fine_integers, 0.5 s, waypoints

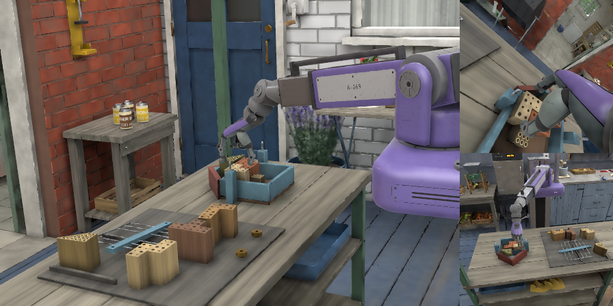R 657 -309 116, -2 -3 -100, 100 -7 -2, 73, tips 15 3 122, 24 90 122, 7 92 123, -9 31 78, -18 32 70. Base. Camera -125 1373 674, 41 -87 -28, -91 -42 -5
65671,-30891,11641,22975,21334,-521,7336,1523,268,12224,2391,8988,12228,667,9222,12291,-871,3134,7823,-1839,3206,7044,0,0,0

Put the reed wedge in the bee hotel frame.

72276,-27585,15954,24225,18511,77,6319,1528,749,12224,2393,8665,12266,666,8615,12291,-904,3145,7766,-1802,3219,7066,-4,-2,0
